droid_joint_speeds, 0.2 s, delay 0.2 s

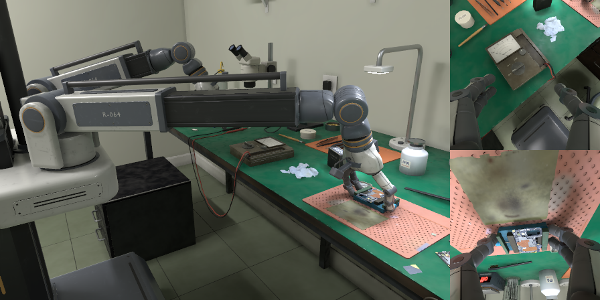R joints 43 92 263 14 -76 -132, 644 -636 25, 37 -1 -93, 4 100 0, 82, tips 0 -53 145, 12 45 146, -12 47 146. L joints -35 104 50 1 -72 82, 525 -172 132, 41 -32 -85, -67 -74 -5, 97, tips 0 58 146, 12 -56 147, -12 -56 147. Torso joints 468. Camera 17 -1100 409, 44 83 -34, 88 -48 -4

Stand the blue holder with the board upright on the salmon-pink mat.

[0.00, 0.00, 0.000, 0.00, 0.00, 0.00, 0.22, 0.000, 0.010, 0.000, 0.000, 0.000, 0.000, 0.000, 0.000, 0.000, 0.00, 0.00, 0.000, 0.00, 0.00, 0.00, 0.22, 0.000, 0.000, 0.000, 0.000, 0.000, 0.000, 0.000, 0.000, 0.000, 0.000]
